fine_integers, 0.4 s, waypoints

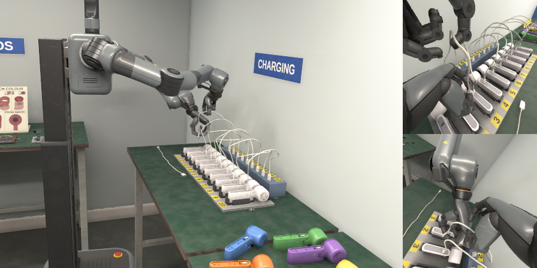R 581 22 251, -9 -2 -100, 8 100 -2, 7, tips 18 30 107, 25 63 109, 6 44 74, -13 40 66. L 548 14 144, -21 -43 -88, -94 33 6, 0, tips 17 -34 108, 24 -51 109, 6 -44 68, -13 -40 60. Base. Camera 145 -1721 627, 22 94 -25, 97 -22 5
58106,2236,25098,-1180,-30542,309,652,1753,3017,10742,2538,6270,10916,560,4367,7437,-1314,4047,6619,54814,1418,14365,15743,-21780,3207,0,1674,-3403,10768,2430,-5126,10905,560,-4409,6805,-1327,-4047,5993,0,0,0

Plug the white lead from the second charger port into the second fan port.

57909,1015,26513,-1177,-30543,311,592,1674,3081,10716,2546,6238,10924,560,4402,7464,-1350,4044,6641,55161,1834,13915,16691,-21271,3436,0,1975,-4803,10067,2335,-3863,10038,560,-4409,6481,-1332,-4185,5717,-1,0,-2
